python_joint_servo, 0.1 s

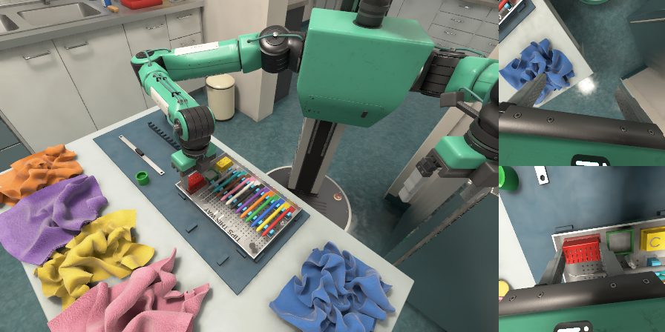R joints 59 72 -59 122 77 -102 -13, 466 -397 44, 0 -14 -99, -86 50 -7, 53. L joints 109 35 -87 102 -72 100 -96, 540 127 251, 0 1 -100, -25 97 1, 110. Torso joints 559. Base. Camera 883 -165 598, -67 -12 -73, -22 97 5
right.servo_j([1.032, 1.250, -1.028, 2.126, 1.348, -1.777, -0.235])
right.gripper.move(0.053)
left.servo_j([1.905, 0.605, -1.521, 1.782, -1.248, 1.747, -1.677])
left.gripper.move(0.110)
torso.move(0.559)
base.move(0.000, 0.000, 0.000)

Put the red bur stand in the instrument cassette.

right.servo_j([1.027, 1.247, -1.032, 2.128, 1.340, -1.774, -0.234])
right.gripper.move(0.043)
